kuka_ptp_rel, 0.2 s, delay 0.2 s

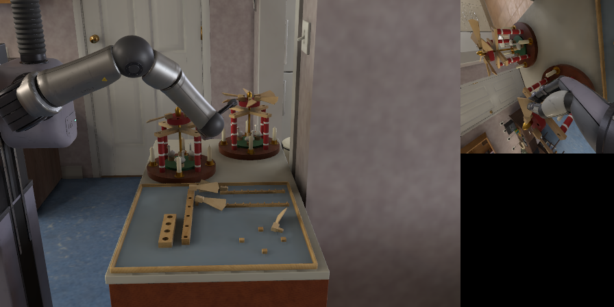R joints 118 5 30 88 60 -50 26, 472 165 198, -32 91 26, 22 34 -92, 0, tips 12 34 104, 19 43 106, 5 45 105, -8 36 47. Torso joints 765. Base. Camera 512 -1209 598, 3 94 -35, 100 -3 -1

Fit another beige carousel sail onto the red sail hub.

PTP_REL {A1 -0.40, A2 -0.10, A3 0.07, A4 -0.20, A5 0.01, A6 0.12, A7 -0.20}
